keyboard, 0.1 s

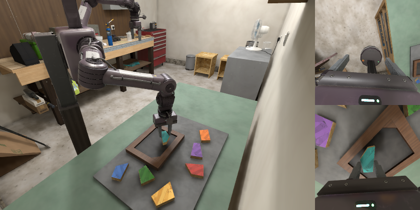R 32 557 619, 0 100 0, -96 0 -26, 39. L -171 204 1344, 0 100 0, 55 0 -83, 110. Base. Camera 638, -1 53 85, 100 1 0

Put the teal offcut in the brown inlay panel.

R> a6 s15 e10 x8
